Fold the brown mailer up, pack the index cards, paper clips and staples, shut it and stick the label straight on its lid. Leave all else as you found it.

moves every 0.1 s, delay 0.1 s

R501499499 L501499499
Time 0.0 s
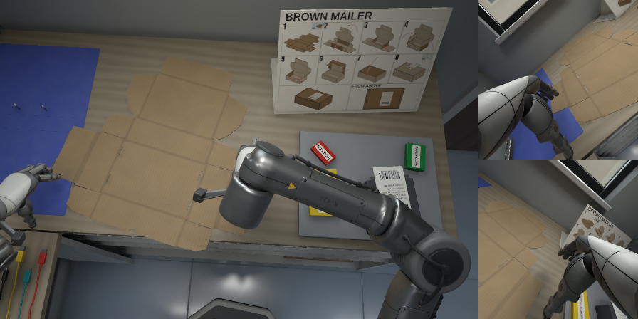C571 R504712315500600500519500598104t509490633i525612635m507613635r489613631e582673265 L383728304500600500480500402104t509510633i525388635m506387635r489387631e341729219

R501498499 L501498499
R501496498e499497501 L501495499e500496500
R501492498e499493501 L501491498e500492500
R501488498e499490501 L501488498e500489500
R501485499e498487501 L501485498e500486500
R500482499e498484501 L500482499e500482500
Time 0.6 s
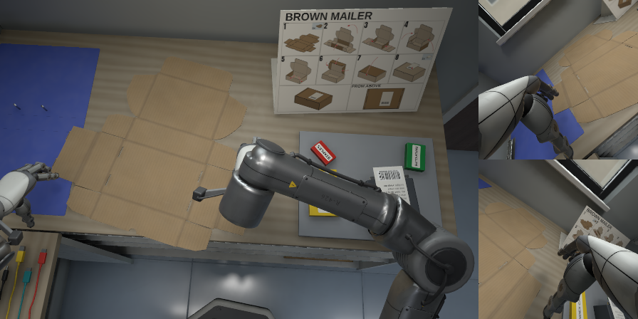C571 R504710315500600500519500598104t509490633i525612635m507613635r489613631e582670265 L383725304500600500480500402104t509510633i525388635m506387635r489387631e341726219

R500479499e498481501 L500479499e500480501
R501476498e499479501 L501475499e500477502
R501473498e499477500 L501472499e500474502
R501475499e498478500 L501474498e500476501
R501478499e498480501 L501478498e500479500
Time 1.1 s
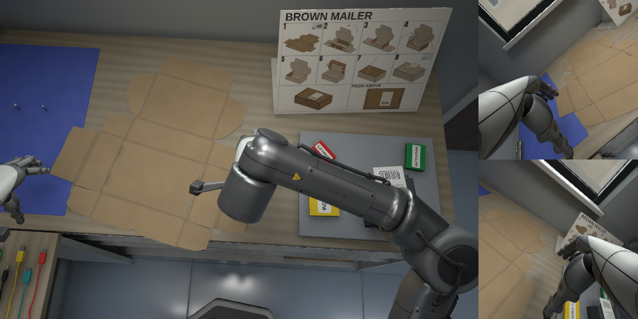C571 R504698315500600500519500598104t509490633i525612635m507613635r489613631e582659265 L383713304500600500480500402104t509510633i525388635m506387635r489387631e341715219

R501478499e499481501 L501478499e500479500
R501479499e499481501 L501479499e500479500
R501480498e499481501 L501479499e500480500
R501479498e499481501 L501479499e500479500
R501479499e499481501 L501479499e500479500
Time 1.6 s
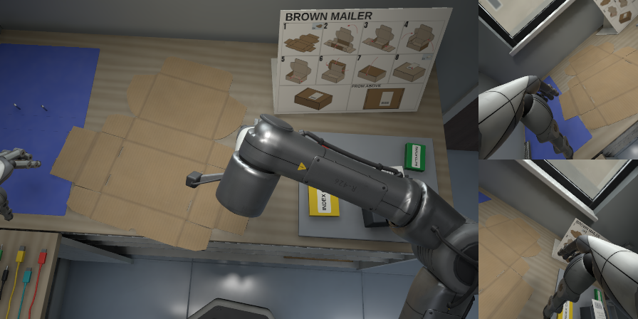C571 R504686315500600500519500598104t509490633i525612635m507613635r489613631e582648265 L383702304500600500480500402104t509510633i525388635m506387635r489387631e341704219

R501480499e499481501 L501480498e500480500
R501479498e498480501 L501478498e500480500
R501478498e498480501 L500478498e500479500
R501479498e498481501 L501479499e500479500
R501480499e498482501 L501479499e500480501
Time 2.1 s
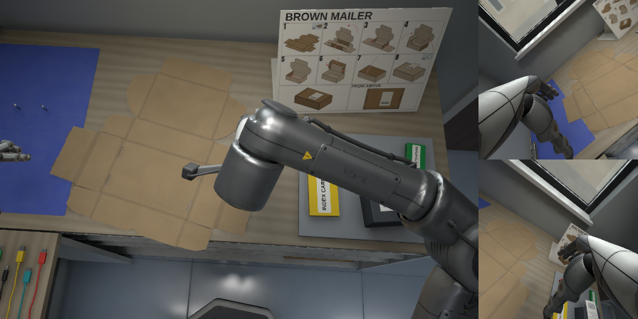C571 R504675315500600500519500598104t509490633i525612635m507613635r489613631e582637265 L383691304500600500480500402104t509510633i525388635m506387635r489387631e341693219

R501482499e499483502 L501481499e500481501
R501479499e499481502 L501479498e500480500
R500477498e498479501 L501477498e500477500
R500477498e498479501 L501477498e500477500
R501479498e499480501 L501478498e500479500
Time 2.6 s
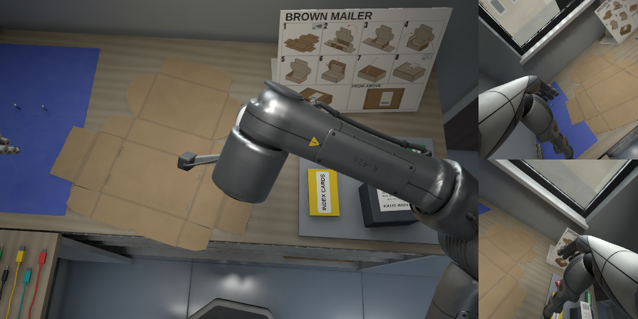C571 R504664315500600500519500598104t509490633i525612635m507613635r489613631e582626265 L383680304500600500480500402104t509510633i525388635m506387635r489387631e341682219

R501478499e499480501 L501477499e500478501
R501478499e499480501 L501478499e500478501
R501477498e499480501 L501478499e500478500
R501479498e499480501 L501479498e500479500
R501479498e499480501 L501478498e500478500
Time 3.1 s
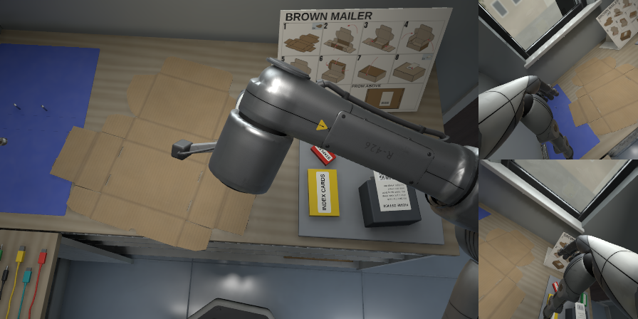C571 R504654315500600500519500598104t509490633i525612635m507613635r489613631e582615265 L383670304500600500480500402104t509510633i525388635m506387635r489387631e341671219

R501478498e499480501 L501477498e500478501
R501478499e499480501 L501477499e500478501
R501478499e499480501 L501478499e500478500
R501478498e499480501 L501478498e500478500
R501479498e499480501 L501478498e500479500
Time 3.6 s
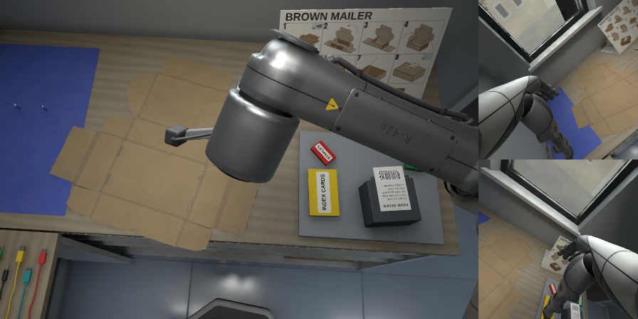C571 R504642315500600500519500598104t509490633i525612635m507613635r489613631e582603265 L383657304500600500480500402104t509510633i525388635m506387635r489387631e341659219

R501478498e499480501 L501477498e500478501
R501478498e499480501 L501478498e500478500
R501478498e499480501 L501478499e500478500
R501478499e499480501 L501478499e500478501
R501479499e499481501 L501478498e500479501
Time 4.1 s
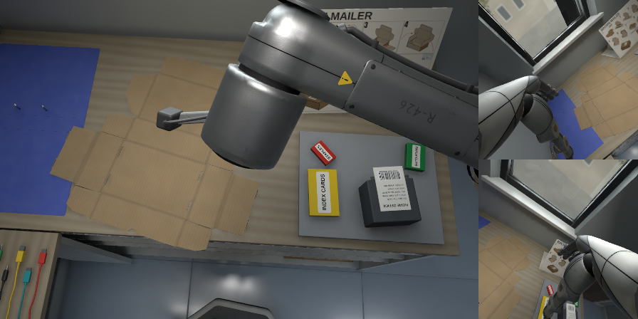C571 R504631315500600500519500598104t509490633i525612635m507613635r489613631e582592265 L383647304500600500480500402104t509510633i525388635m506387635r489387631e341648219

R501481498e499482502 L501481498e500481500
R501484498e500483502 L501484498e500482499
R501488498e499487502 L501487498e500486499
R502492498e499492501 L501491498e500491500
R502495499
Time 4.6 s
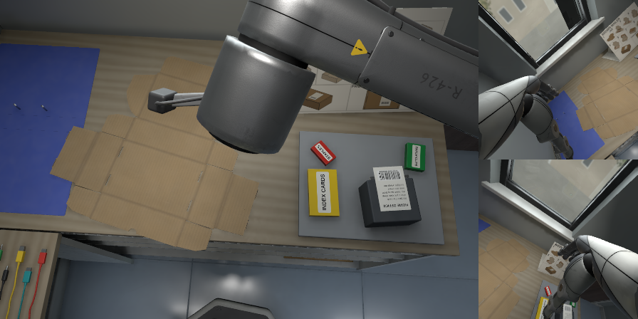C571 R504621315500600500519500598104t509490633i525612635m507613635r489613631e582582265 L383637304500600500480500402104t509510633i525388635m506387635r489387631e341639219

R501497499 L501497499
hold
R501498498
hold
hold
L502499498
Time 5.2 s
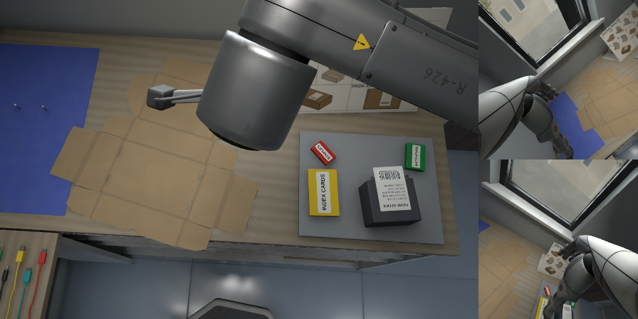C571 R504620315500600500519500598104t509490633i525612635m507613635r489613631e582581265 L383636304500600500480500402104t509510633i525388635m506387635r489387631e341638219

L502504500
L502512504e501507502
L503521507499500500500e502514505
L507531510498500499500e504521510
L511540513498501499500e506527512
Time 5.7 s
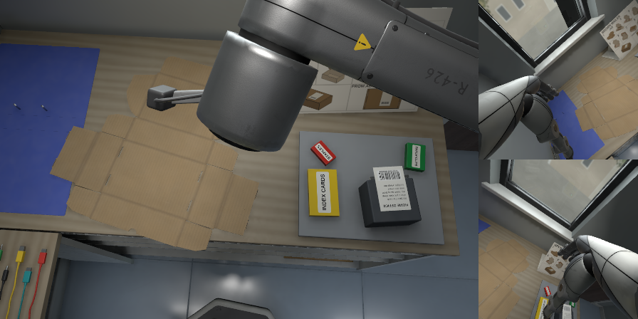C571 R504620315500600500519500598104t509490633i525612635m507613635r489613631e583580265 L384643307500600498480498402104t509510633i525388635m506387635r489387631e342641220

L518547516498503499500e508531514
L526552516498504500500e511534518
L536555515499506500500e514539520
L546556514499508500500e518540523
L556555512500510499500e522540525
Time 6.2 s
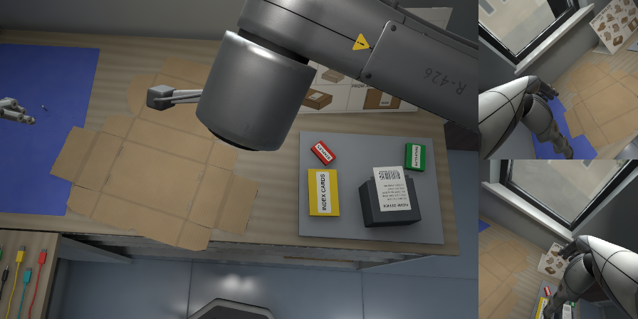C571 R504620315500600500519500598104t509490633i525612635m507613635r489613631e582581265 L397671316501600493473494404104t509510633i525388635m506387635r489387631e346658228

L564550509501512499500e525539527
L569545504502513499500
L572539500503514500500
L571531495503515499500
L566524492504514499500e527523523
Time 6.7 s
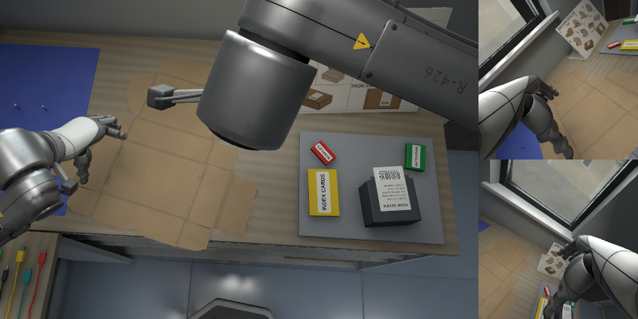C571 R504620315500600500519500598104t509490633i525612635m507613635r489613631e582581265 L432696319499600494452495413104t509510633i525388635m507387635r489387631e359676242

L559518489504513499500e524517520
L549513488503511499500e520513516
L537509490502508499500e516510512
L524505493502506499500e510507508
L512501495e505504504
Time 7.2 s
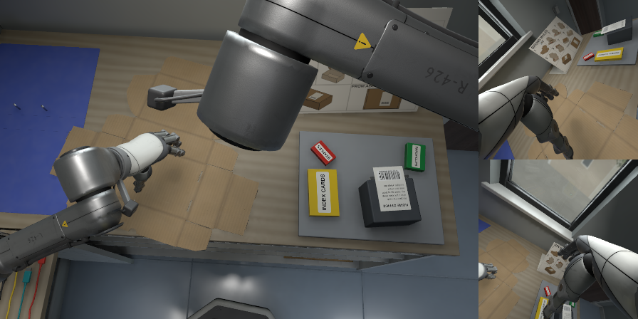C571 R504620315500600500519500598104t509490633i525612635m507613635r489613631e582580265 L458704315499600499435499424104t509510633i525388635m507387635r489387631e371685252

L504499497
hold
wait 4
L501498498
hold
hold
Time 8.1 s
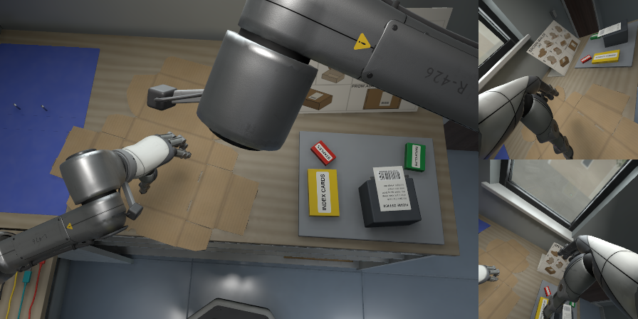C571 R504620315500600500519500598104t509490633i525612635m507613635r489613631e582581265 L459704314500600500434500425104t509510633i525388635m506387635r489387631e372686253

hold
B497503502
B490512509
B480524519
B471534526
B467539530
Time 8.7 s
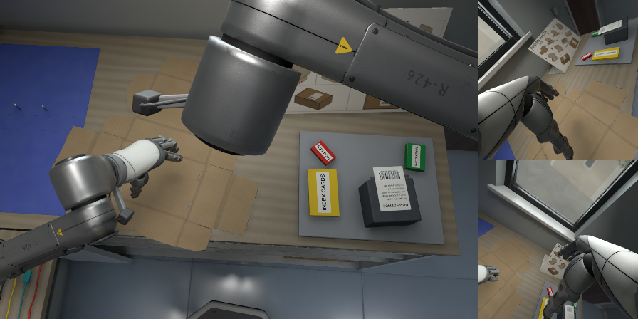C571 R497621313499600499517501599104t509490633i525612635m507613635r489613631e574580264 L452704311499600500436499423104t509510633i525388635m507387635r489387631e364686246

L495499496 B467539531
B471535527
B479525519
B490512509
hold
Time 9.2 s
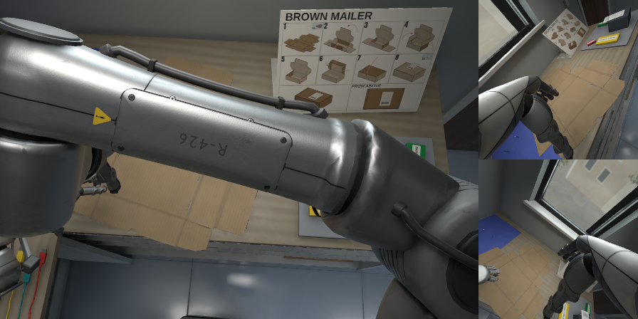C571 R457620298501600500507500600104t509490633i525612635m507613635r489613631e544581260 L414704292501600500444501417104t509510633i525388635m506387635r489387631e337686222

hold
hold
hold
hold
hold
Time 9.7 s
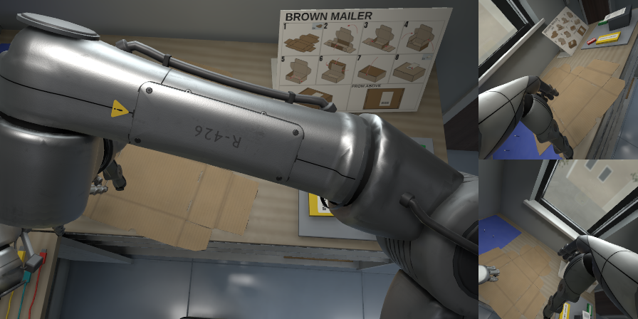C571 R459621300500600500507500600104t509490633i525612635m507613635r489613631e543581260 L415704293500600500444500417104t509510633i525388635m506387635r489387631e336686220

hold
hold
hold
hold
R498500496500500501500
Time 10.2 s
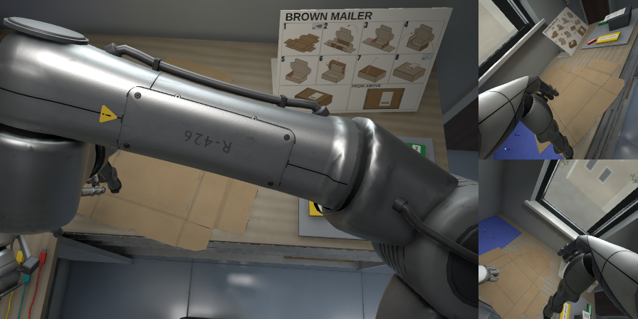C571 R459621299500600500507500600104t509490633i525612635m507613635r489613631e543581260 L415704293500600500444500417104t509510633i525388635m506387635r489387631e336686221

R495503494498499503500
R492509492495498507500
R489515488492498512500e508516506
R485519484489498517500e511520507
R480519477485499522500e514527508
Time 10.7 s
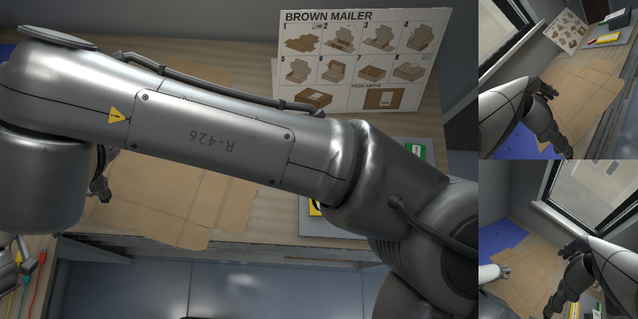C571 R454624296490599493504507600104t509490633i525612635m507613635r489613631e544585261 L414704292500600500444500417104t509510633i525388635m506387635r489387631e336686220

R476517471481500526500e516534509
R474512465477501530500e519541509
R475505462472503534500e523546507
R478495460466506537500e524552505
R483482463461509539500e526557502
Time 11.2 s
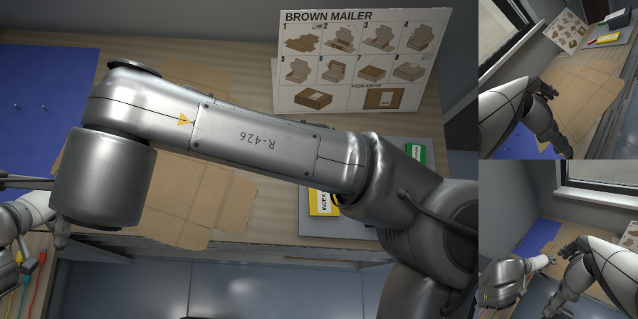C571 R439631279446574460493543590104t509490633i525612635m506613635r489613631e553602265 L414704292500600500444500417104t509510633i525388635m506387635r489387631e336686220

R491470470456512540500e528558497
R501461482450514541500e530562493
R514456497445516541500e529567487
R528456514441518540500e529570481
R543463531437518538500e528570475
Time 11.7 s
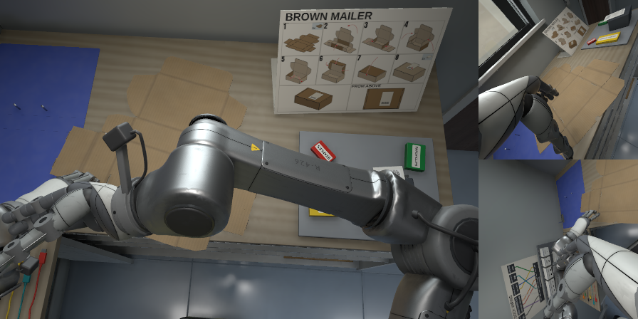C571 R434611267413479456460583538104t509490633i525612635m506613635r489613631e568630263 L414704292500600500444500417104t509510633i525388635m506387635r489387631e336686220

R556478546434518538500e527569468
R566498557432519537500
R573522561432519535500
R576546558432519534500
R577569548433520533500e518555449
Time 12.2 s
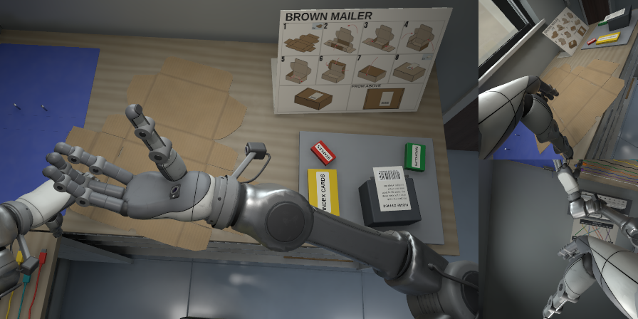C571 R465602296450431552413543474104t509490633i525612635m506613635r489613631e584662245 L415704292500600500444500417104t509510633i525388635m506387635r489387631e336686220

R574587533434520531500e516549446
R568600516436521528500e514541446
R562604499438521525500e512532448
R554597489441522524500e510521458
R544584484444523524500e509509473
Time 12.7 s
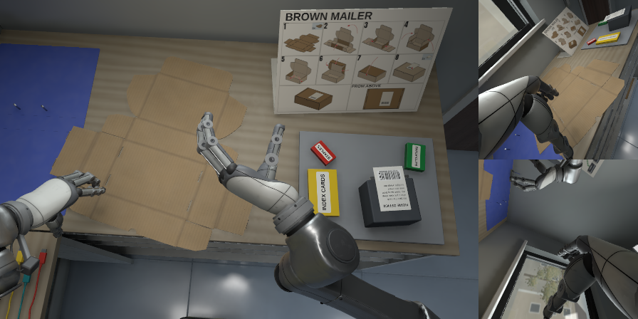C571 R501646314495509599403474498104t509490633i525612635m506613635r489613631e593684217 L415704292500600500444500417104t509510633i525388635m506387635r489387631e336686220

R536570481449523522500
R529558475454522519500
R524547470459521515500
R520539468464520511500
R516531469469517508500
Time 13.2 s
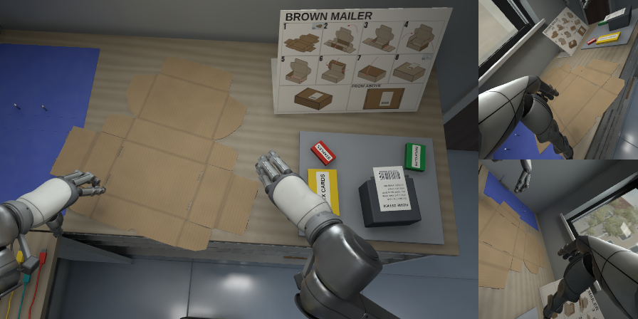C571 R524691300505590544433470568104t509490633i525612635m506613635r489613631e598686206 L415704293500600500444500417104t509510633i525388635m506387635r489387631e336686220

R513523472475514506500
R510516478481511504500e502499498
R506510484487508502500
R503505490492504500500
R501501495
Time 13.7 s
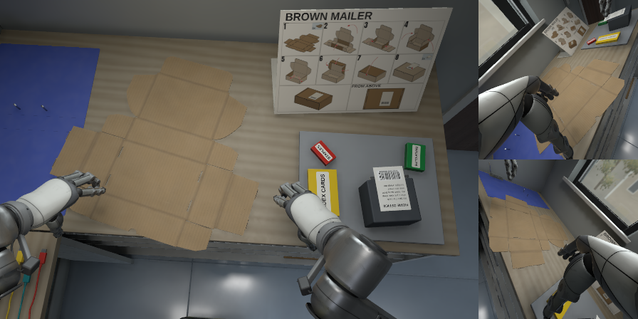C571 R530704286500600503455497589104t509490633i525612635m506613635r489613631e600685203 L415704292500600500444500417104t509510633i525388635m506387635r489387631e336686220

R501500498499501500500
hold
R500499499500500500500
hold
Lt501489503i500494498m500497500
Lt506461505i502481491m500485498r499493498
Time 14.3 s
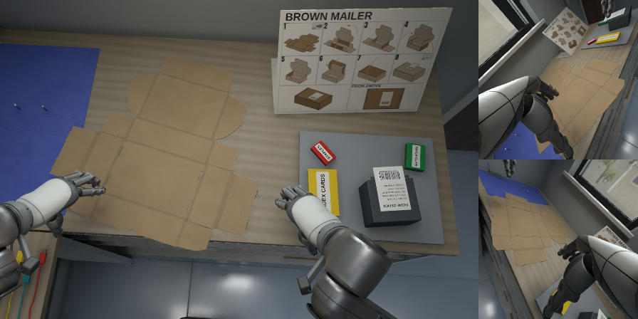C571 R530704284500600500456500590104t509490633i525612635m506613635r489613631e600684203 L415704292500600500444500417104t509510633i525388635m506387635r489387631e336686220

Lt513425495i503466479m499471492r497481493
Lt518404470i503467476m498461483r494465481
Lt516424463i503475477m498465479r494468480
Lr496484488
Li501495494m500490491r498491491
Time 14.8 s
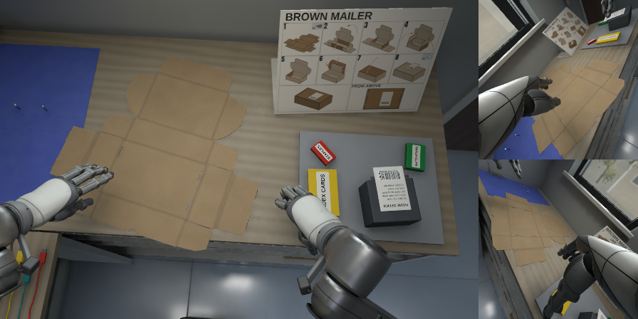C571 R530704284500600500456500590104t509490633i525612635m506613635r489613631e600684203 L415704292500600500444500417047t527410615i528350611m505344619r483353614e336686220

Li500500499
Li500498498
Rt501511503i500506498m500503500 Li500500499
Rt506539505i502519491m500515498r499507498
Rt513575495i503534479m499529492r497519493 Li500498497
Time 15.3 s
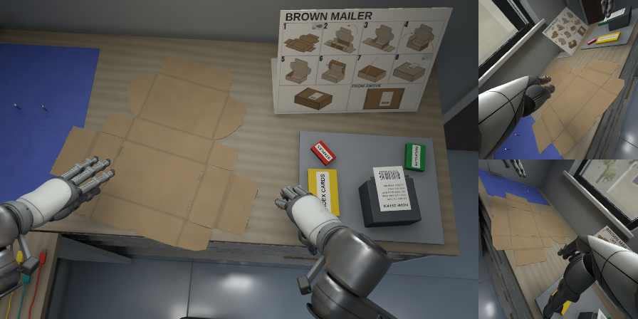C571 R530704284500600500456500590104t509492634i525614634m506613635r489613631e600684203 L415704292500600500444500417039t530395601i529347608m505334610r481344606e336686220

Rt518596470i503533476m498539483r494535481
Rt516576463i503525477m498535479r494532480
Ri501510489r496516488
Ri501505494m500510491r498509491
Ri500503496
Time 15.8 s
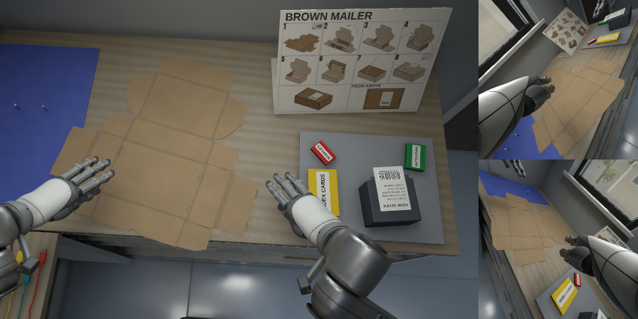C571 R530704284500600500456500590043t528597609i528651609m505660616r482651612e600684203 L415704292500600500444500417038t530395601i529348609m505334610r481344606e336686220

R499501499 L499501500
R494512505498501501500m500500499 L493512513499497499500
R487524511497502501500m500501499 L486525527498494498500
R483530516496503501500m500500499 L482533535497493498500
R483531517496503501500m500499500 L482534536498493498500
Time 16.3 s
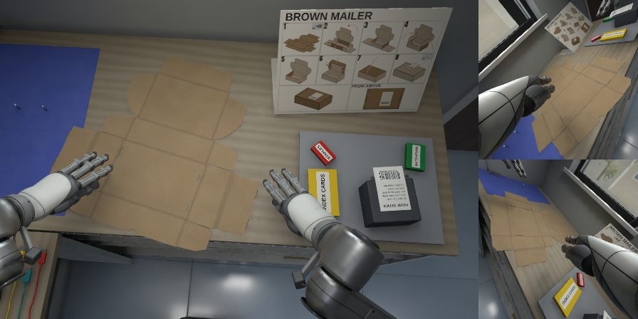C571 R527710287499600497457502590038t530605601i528652609m505666610r481656606e597687205 L412709298501600498448499415038t530395601i529348609m505334610r481344606e337687220

R483531515496503502500 L482533536498493498500
R484530514497503502500 L482533534498493498500
R484531514497502502500 L482533534499493498500
R484531515497502501500 L483533535499493498500
R484531515496503501500 L482533536499493498500
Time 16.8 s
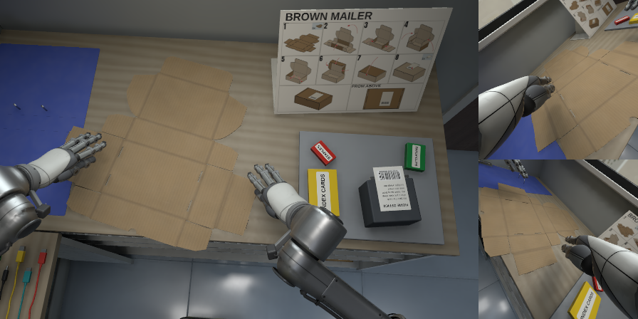C571 R519725295496599490462508592038t530605601i528652609m505665610r481656606e586696212 L403726316505600493458496409038t530395601i529348609m505334610r481344606e343692224

R483531515496503502500 L482533536499493498500
R483531515497503502500 L482533535498492498500
R485530514497503501500 L483531533499492499500
R491519509499502501500 L490519521500495499500
L497506507
